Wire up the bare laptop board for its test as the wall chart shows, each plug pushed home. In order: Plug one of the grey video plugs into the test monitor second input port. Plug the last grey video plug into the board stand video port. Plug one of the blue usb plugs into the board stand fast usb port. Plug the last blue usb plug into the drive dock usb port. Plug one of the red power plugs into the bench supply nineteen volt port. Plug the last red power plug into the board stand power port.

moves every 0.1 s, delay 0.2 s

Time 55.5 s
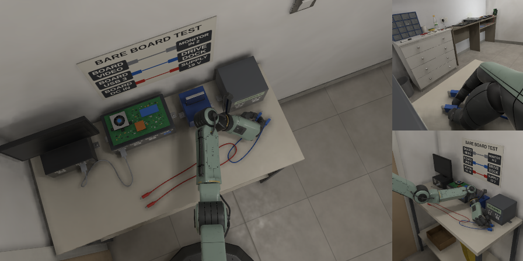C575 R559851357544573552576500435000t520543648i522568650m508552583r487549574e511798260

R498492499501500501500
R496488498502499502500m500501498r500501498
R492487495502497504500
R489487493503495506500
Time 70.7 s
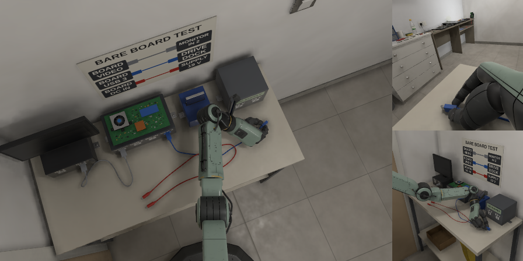C575 R563850349554573542561501421000t520543648i522568650m508552583r487548573e512793264

R500497500
R500494500
R499491499501499501500t501506499m500501499r500502499
R496489498503497503500
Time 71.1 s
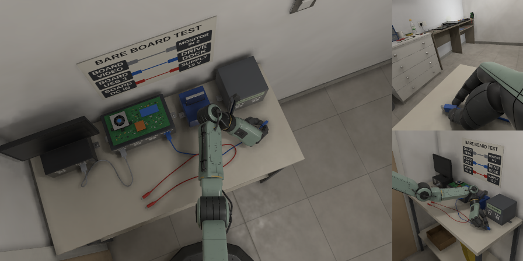C575 R563850349554573542561501421000t520543648i522568650m508553578r487550570e512794264

R494489497504495505500t502507498i501493498m500501499r500501499
R492489497505494507500t502509497i501492497
R490490496506493508500m500500499r500500499
R489493495508492510500t501506498i501493497m500500499
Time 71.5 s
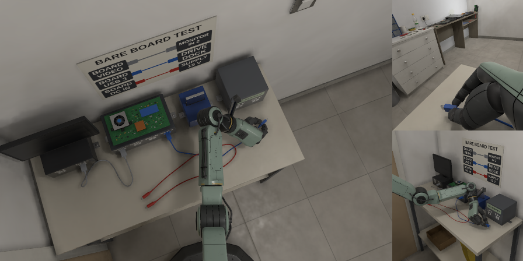C575 R561845349547574548565508424000t520544649i522568650m508554577r487551569e512800258

R488494494508491511500t501507498i501492497
R486494494508489512500t501509498i501491497
R483494494509487515500t501507498i501492498
R482495493509486518500t501509497i501491497
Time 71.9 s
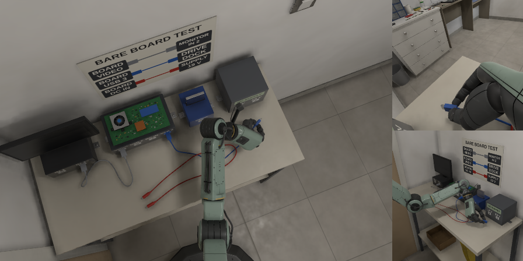C575 R555841347527574561571527435000t520544648i522568650m508554576r487551568e513810247

R482496493509486519500t502510497i502489496
R482497494507486519500t502512497i502487496
R482498494506485519500t502513496i502486495
R482500494505485520500t502514496
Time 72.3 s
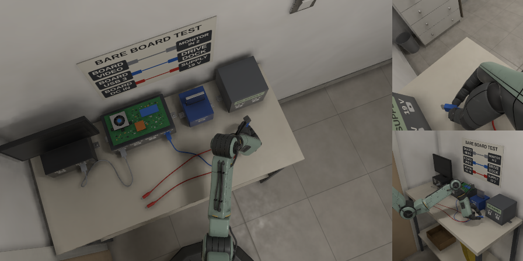C575 R545839344494568573572554456000t520544648i522568650m508554576r487551568e517818236

R482502493504486521500t502514495
R482502494503486521500
R482503494502485521500
R482504495500485521500
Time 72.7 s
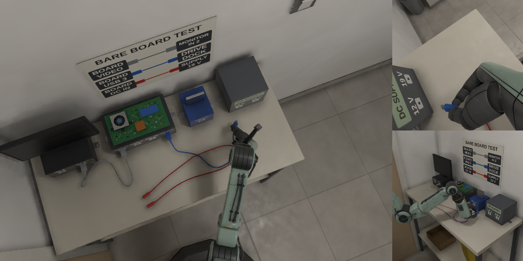C575 R535838342459555573559576475000t520544648i522568650m508554576r487551568e521821229

R482506495499485521500
R482507495498485521500
R481508494497485520500
R482508495496486519500
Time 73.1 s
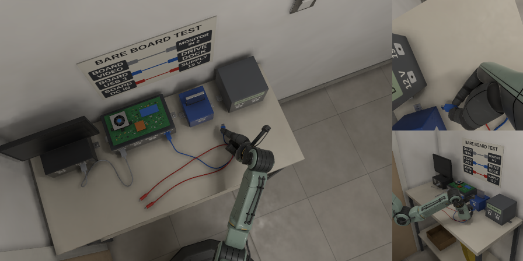C575 R525839339430538560537592486000t520544648i522568650m508554576r487551568e527821228

R483509497496487518500t501514496i503485495
R485509499496489515500
R488508502497492511500
R492506503497495506500
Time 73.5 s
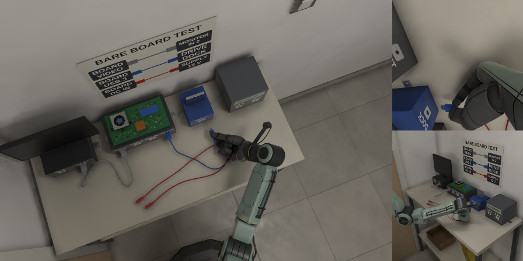C575 R517842336411518543513598486000t520544648i522568650m508554576r487551568e531818232

R495503504
R498501503t501513496i501486495
R500500501500500500500t501508498i500491497m500500499r500501499
R500500500t501506498i500492497
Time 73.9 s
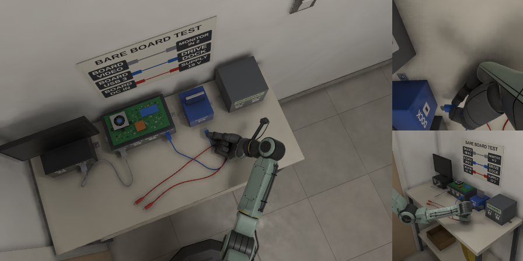C575 R513844337408512537506598484000t519545648i523568650m508554576r487551568e533815237

Ri501492498m500500501r499500500
Rr500499501
R499500501500501501500
R499500503500501503500
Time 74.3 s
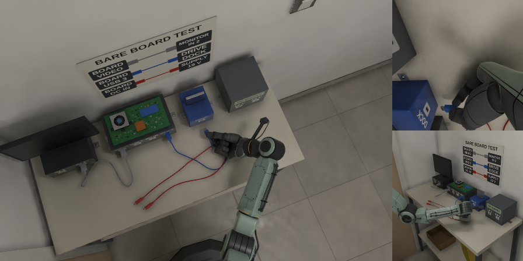C575 R513844337408512537506598484000t519544648i522568651m508554576r486552567e533815237

R498501505500500505500
R497501508499500507500
R496502510499501508500
R495501511499501508500t502508498i502491497
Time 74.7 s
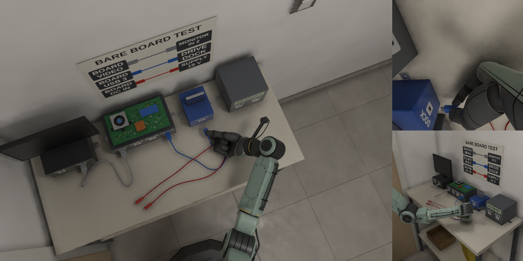C575 R512844339407507537500599484000t519544648i522568651m508554577r487551568e533814238

R495501510500501506500t502510497i502489496
R495503509500501504500t502512497i502488496m500500499
R496504508500500503500t502513496i502487495
R496504506t502515496i502485495
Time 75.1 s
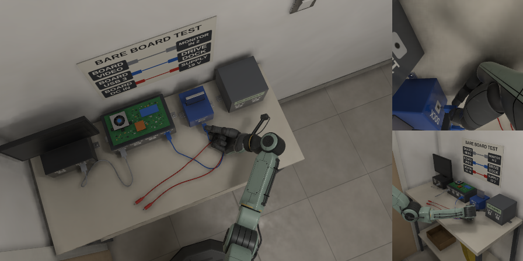C575 R511843343408499539491598482000t519544648i522567650m508554577r487551568e535811242

R497504504t502516495i502484494r500501499
R497503504i503484494
Ri503483494
hold
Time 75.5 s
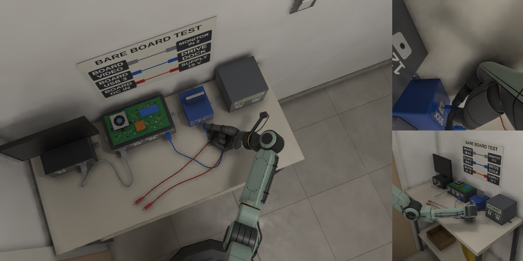C575 R510843345408500539492598481000t518545648i522568651m508554576r487552567e535810244

hold
R497503502
R498503501
R499503498
R500504494
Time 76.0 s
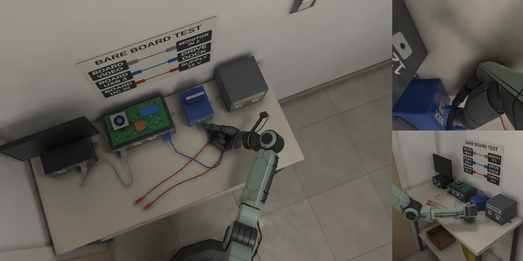C575 R510843345408500539492598481000t518545648i522568651m508554576r487552567e535810244

R502504491
R503504490
R502504491
R502505494
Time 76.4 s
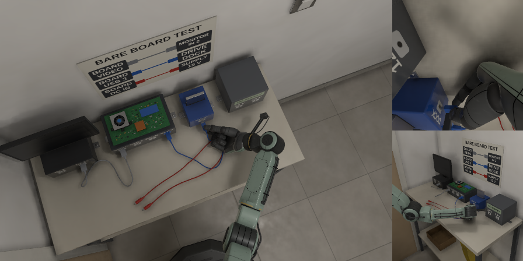C575 R511843343407499538492598482000t518545649i522568651m508554576r487552567e535811243

hold
R501505497
hold
hold
R500504499499501502500
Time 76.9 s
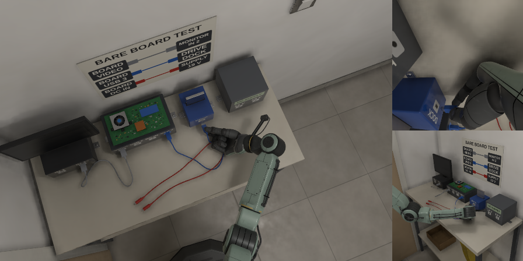C575 R511843342407499538492598482000t518545649i522568651m508554576r487552567e535812241

R500504500498502501500
R499504503498502500500
R497503504498501499500
R496502506499501499500
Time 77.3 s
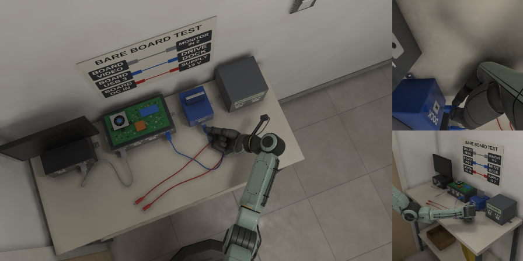C575 R511843342408501539493598480000t518545649i522568651m508554576r487552567e535812241

R496501507
R497500506t503514495i503485494
R498500504t503516495i503483494
R499500503
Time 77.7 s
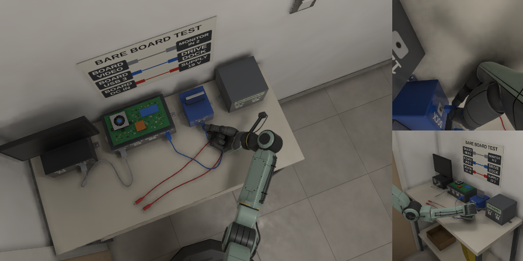C575 R510844345408504540495598479000t518545649i522568651m508554576r487552567e534811243

R498500504
hold
hold
R498499503499500501500t504518494i503479492
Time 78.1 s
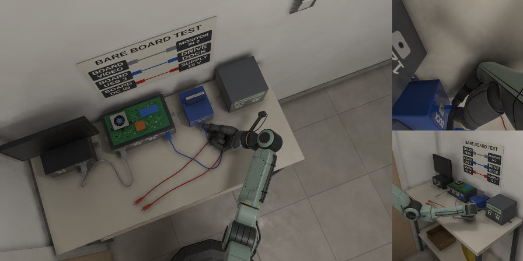C575 R509844345408503540494597478000t518546648i523568651m508554576r487552567e534810244

R498498504498500501500t504521492i503476490
R497497505497500501500t504522492i503475490
R496497506496500501500
R496497506497500501500
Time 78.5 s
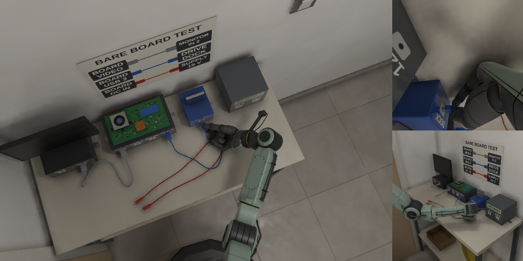C575 R510844346408504540494597476000t516546648i521568651m508554576r487552567e534809245

R496496506498500501500
R496496506499500500500
hold
hold
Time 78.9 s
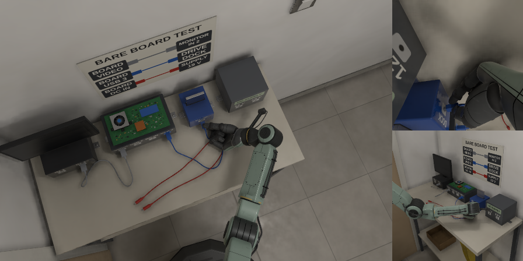C575 R509843346408505539492595470000t516551647i530569652m508554576r487552567e535807248

Rt507520492i497470486
R495496505501500500500t507524489i497466483
R494495505500500499500t508525488i500464482
R493495505499500499500t512526488
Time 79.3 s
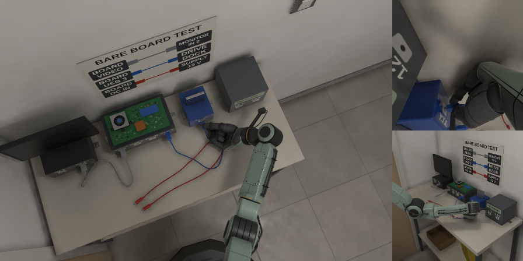C575 R509843347408506540493595470000t514550647i525569652m508554576r487552567e535806248

R493494506499499499500
R493494507499499499500
R492494508
R492495507500500501500t511526489
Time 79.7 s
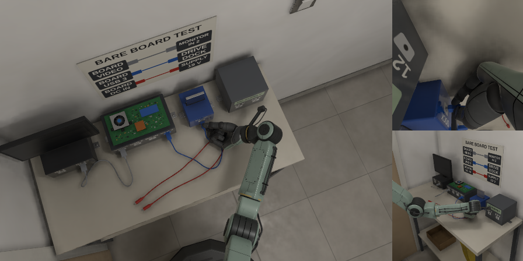C575 R509843347408509539495594467000t512550646i523569651m508554576r487552567e535805250

hold
hold
hold
R493496505
hold
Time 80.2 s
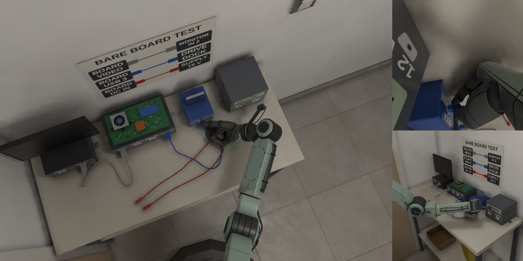C575 R509843348409509539494593465000t512550646i523569651m508554576r487552567e535804251

R492496506
R492496508
R491495508
R491495507502500500500
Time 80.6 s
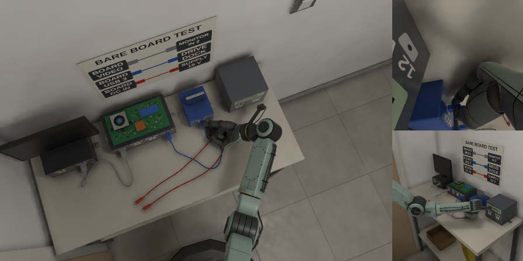C575 R509843349409509539494593465000t512550646i523569651m508554576r487552567e535803251

hold
R491496507
hold
hold
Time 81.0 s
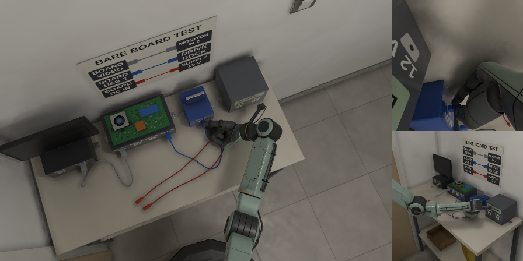C575 R509843349408510539495594465000t511551646i523569651m508554576r487552567e535803252

R492497506t510521492i504470487
R494497504501500500500t510516494i503474489
R496498502t510513496i503477491
R497500501500500500500t509511497i501480492
R499501501t507510497i499482493
R499500500t508510497i501484494
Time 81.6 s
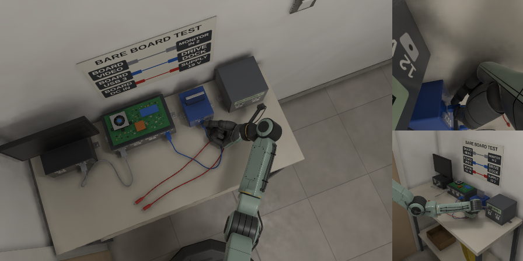C575 R509843348408510539495593465000t513550646i525569651m508554576r487552567e535803251

R499500499t509510497i502486495
Rt509510498
Rt508508499i501489497
R500499500t507506499i501491497
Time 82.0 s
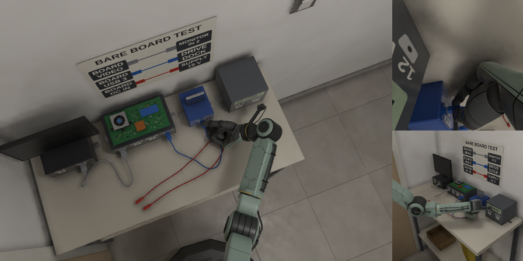C575 R509843348408510539495593465000t512547647i522568651m508554576r487552567e535804251

Rt506506499i501493498
R499499500t501502499i500497499
Rt500500499i500500499
Rt500499500
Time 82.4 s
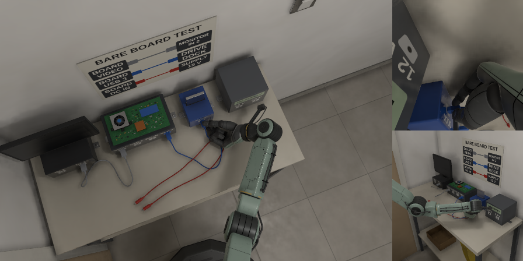C575 R509843348408510539495594465000t512547648i522568651m508554576r487552567e535804251

Ri500501500
Rt501499500
R500500499t500497500i499503500
Rt502493500i499506499m500499503r500498504
Rt505493501i499506499m500500505r500497507
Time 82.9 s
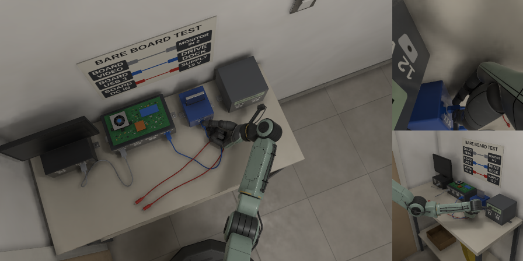C575 R509843348408510539495594465000t512545647i522571651m508554576r487552567e535804251

Rt505495501i499503500m500497507r500497508
Rt504498501m500499508r500499507
Rt503499501i500499500m500501505r500500505
Rm500502504
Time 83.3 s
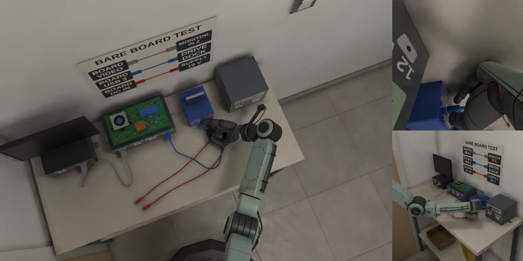C575 R509843348408510539495594465008t517538648i521577650m508551582r487549575e535804251

Rt501500500m500500503r500500502
Rm500500503
hold
R502500500
R505499501m500500501
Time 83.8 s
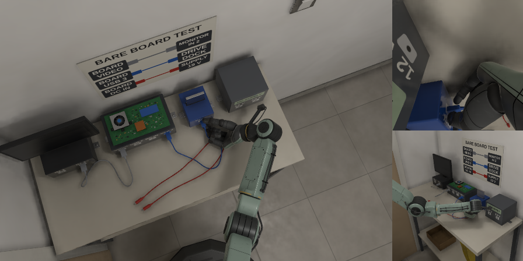C575 R509843348408510539495594465008t519537649i521576650m508552588r487549579e535804251

R508499501
R511499500
R514496500501500498500
R515492500502500495500
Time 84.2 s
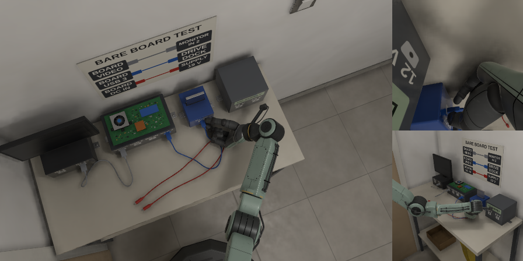C575 R512843348408510539495593465008t519537649i521576650m508553589r487549579e536803252

R514488498502501492500
R512483496503500490500
R510478494504500489500
R509475492504500489500
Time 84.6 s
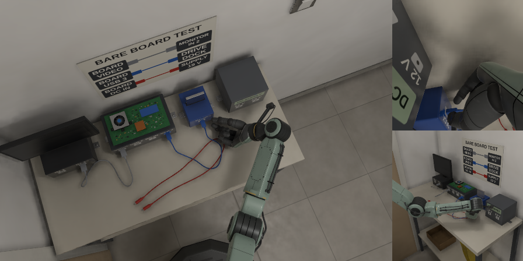C575 R518839348410517540503595468008t519537649i521576650m508553589r487549579e538803251

R507476490503500492500
R505478490502499495500
R504484491501499498500
R503489494
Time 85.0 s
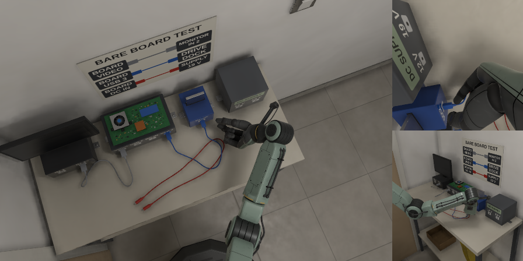C575 R522829344413527542517595473008t519537649i521576650m508553589r487549579e536806248

R501495497
hold
hold
hold
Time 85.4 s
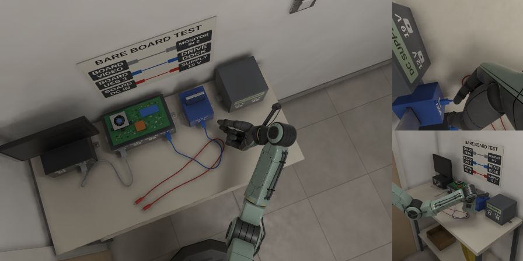C575 R523825342413528541518595473008t519537649i521576650m508553589r487549579e537807247

Rt500495501i499507501
Rt500480503i498523503
Rt500463502i498535501
Rt501461498i500537497
Rt501470495i501526495
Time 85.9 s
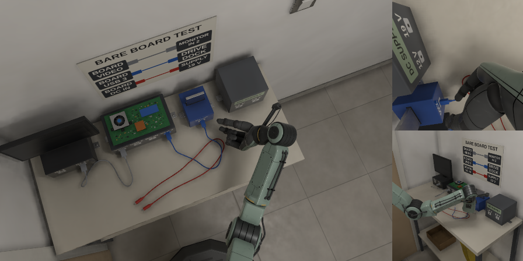C575 R523825342413528541518595473029t519524651i519592653m508553590r487549579e537807247

Rt500485496
hold
Ri500502500
hold
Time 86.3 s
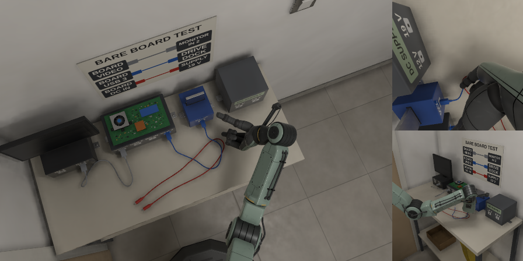C575 R523825342413528541518595473081t519488648i520624648m508553590r487549579e537807247

hold
hold
R497498498503498499500t500506501i499499500
R494495495507496498500t500510501i499496501
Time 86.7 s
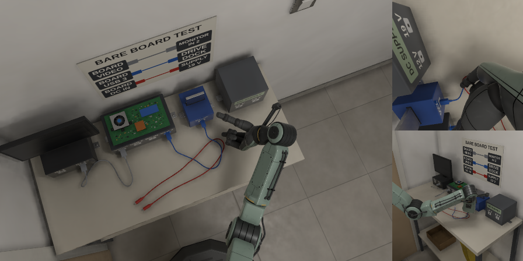C575 R523825342413528541518595473083t519487647i520625648m508553590r487549579e537807247

R490493492511494496500t500512501i500493501
R486490489515491494500t500511500i500491501
R481488486519487493500t500510500i500490500
R478488484521485493500t500510500i500490500
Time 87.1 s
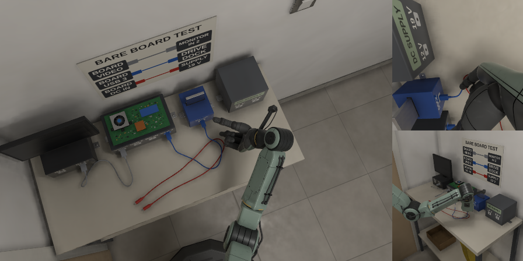C575 R520823339412527538524596487068t519499649i519619650m508553590r487549579e535810244

R477489482522484492500t500509497i500490500
R476491481521483492500t501510490i500490498
R474493481520483492500t502511483i500489492
R474494481520482491500i501490487
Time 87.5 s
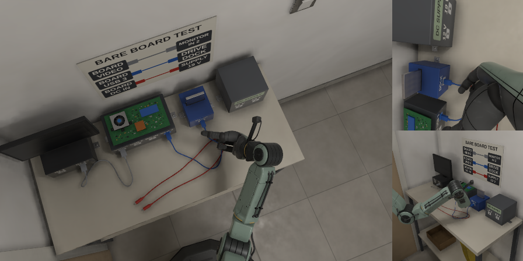C575 R510818331408528526535590525048t520512647i519605650m508553590r487549579e530817235

R473495480520482491500t501506490i502491484
R472497480520481491500t501507496i503492489
R472500479519481491500t501509498i502491495
R472502479518481491500t500510499i501490499
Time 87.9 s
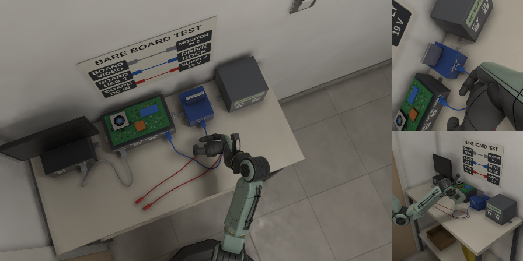C575 R498815322407536510535572560030t522523630i521590633m508553590r487549579e525822226

R471504479518481491500t500506500i500495500
R470506478517480490500t500503500i501495500
R470509477517479490500t500499500
R470512478516479491500t500499500
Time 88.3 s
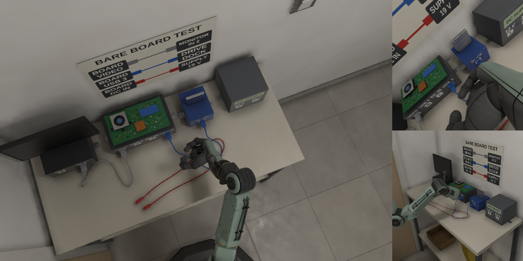C575 R486817312413549495522546586015t522533629i523581631m508553590r487549579e520826217

R469515477516479491500t500502500i500499500
R468518476516478491500t500501499i500497499m500500499
R468521476515478491500t500501500i500499500m499500500
R468523477514478492500i500499500
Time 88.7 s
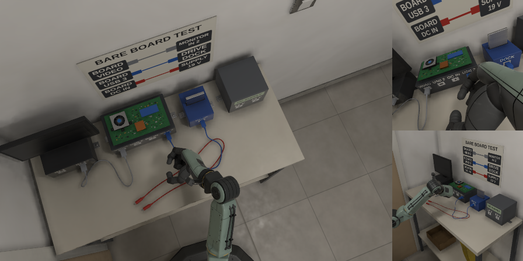C575 R473824301426565483496521598013t522533629i524578631m508553590r487549579e515829209

R468527477513477492500t500501500i500501500m500500501
R469529477512478492500
R472528479510480494500t500501500
R476525482508483495500
